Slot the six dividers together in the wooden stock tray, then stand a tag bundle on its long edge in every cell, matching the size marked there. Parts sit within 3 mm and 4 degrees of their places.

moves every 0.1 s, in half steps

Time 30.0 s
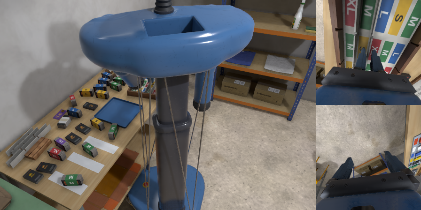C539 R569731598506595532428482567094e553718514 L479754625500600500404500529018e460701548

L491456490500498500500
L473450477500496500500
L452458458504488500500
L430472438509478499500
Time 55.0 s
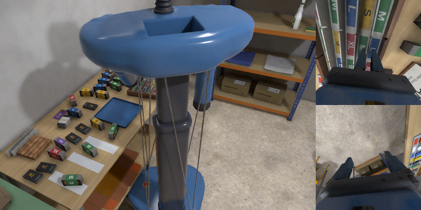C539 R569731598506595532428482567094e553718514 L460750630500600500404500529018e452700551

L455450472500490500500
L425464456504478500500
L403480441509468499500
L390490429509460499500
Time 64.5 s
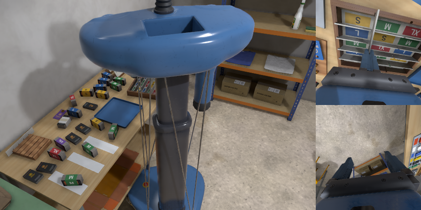C539 R569731598506595532428482567094e553718514 L478745639500600500471500404002e461690561

L501510498
L501518498
L499522497
L499522497
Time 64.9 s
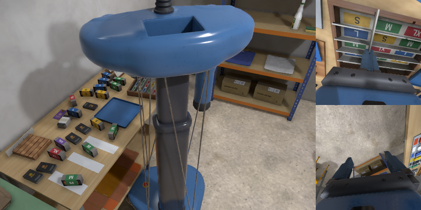C539 R569731598506595532428482567094e553718514 L478748639500600500471500404002e461691561

L499520497
L501516498
hold
hold
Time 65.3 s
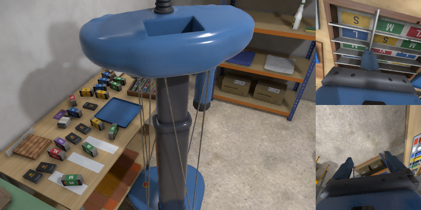C539 R569731598506595532428482567094e553718514 L478750638500600500471500404002e461691560

hold
L499512497
L499522497
L498526499
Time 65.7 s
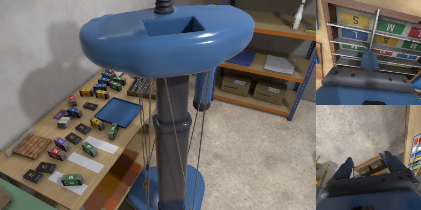C539 R569731598506595532428482567094e553718514 L478752638500600500471500404002e461691560

L499526497
L499522497
L499516497
L499514497
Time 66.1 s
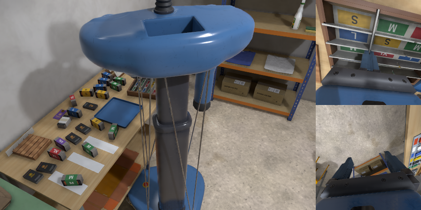C539 R569730598506595532428482567094e553718514 L478755638500600500471500404002e461690561

hold
hold
L499486497
L499458497
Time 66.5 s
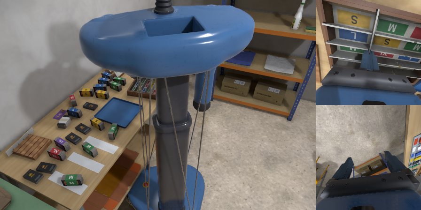C539 R569731598506595532428482567094e553718514 L478754638500600500471500404002e461691560

L500448500
L501458498
L501476498
L500492500
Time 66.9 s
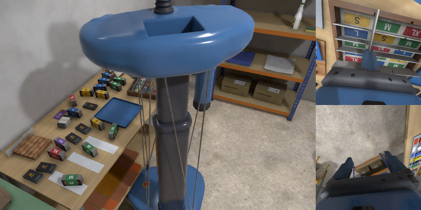C539 R569730598506595532428482567094e553718514 L478746638500600500471500404002e461691560

hold
hold
hold
hold
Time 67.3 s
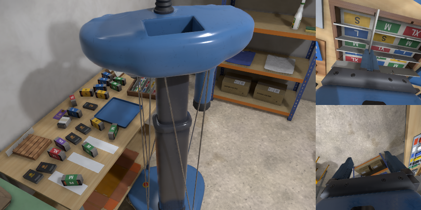C539 R569731598506595532428482567094e553718514 L478746638500600500471500404002e461691560

hold
hold
L500502500
L501506498
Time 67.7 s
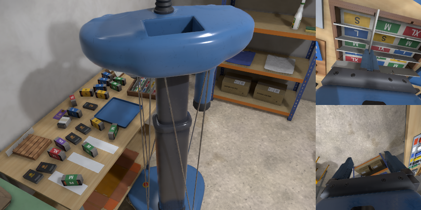C539 R569731598506595532428482567094e553718514 L478746638500600500471500404002e461691560

L501510498
L501512498
L498512499
L498512499
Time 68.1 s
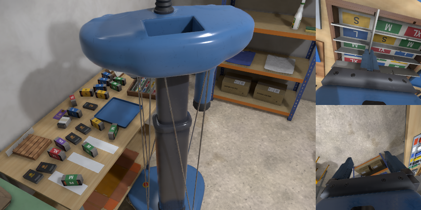C539 R569731598506595532428482567094e553718514 L478748638500600500471500404002e461691560

hold
hold
L501500498
hold
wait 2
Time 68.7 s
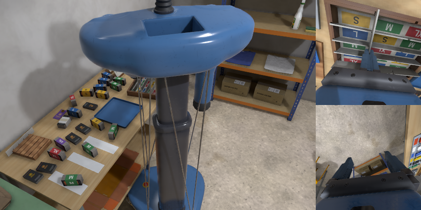C539 R569731598506595532428482567094e553718514 L478749638500600500471500404002e461691560

L500508500
L500516500
L500518500
L500518500
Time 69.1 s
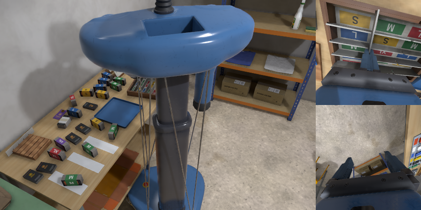C539 R569731598506595532428482567094e553718514 L478753638500600500471500404002e461691560

L500516500
L500512500
L500508500
L500504500
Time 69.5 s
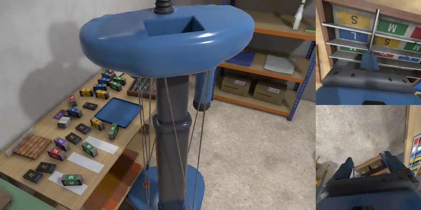C539 R569731598506595532428482567094e553718514 L478755638500600500471500404002e461691561

hold
hold
L500502500500500500516
L498496499
L498480499
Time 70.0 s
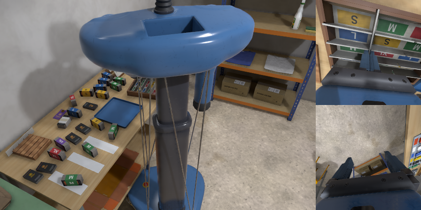C539 R569731598506595532428482567094e553718514 L478755638500600500471500404011e461691560

L497462497
L486454486500498500500
L466454472500496500500
L438464450500492500500
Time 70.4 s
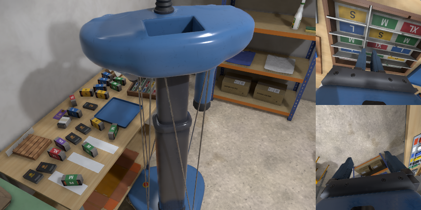C539 R569731598506595532428482567094e553718514 L473745634500600500473500404018e459694557

L415478431502488501500
L403488419504484500500
L396494415509480499500
L393498416511478500500
